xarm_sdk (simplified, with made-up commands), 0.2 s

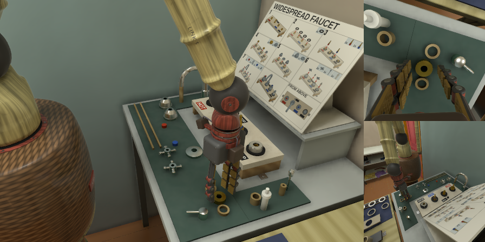R 544 -85 40, 0 0 -100, -84 -54 0, 51. Camera 398 -597 599, 8 83 -55, 100 -10 -1
arm.set_servo_cartesian([544.1, -85.4, 40.5, 180.0, -0.1, -57.3])
arm.set_gripper_position(328)

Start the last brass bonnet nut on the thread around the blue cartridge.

arm.set_servo_cartesian([544.3, -84.2, 27.7, 179.9, 0.0, -56.5])
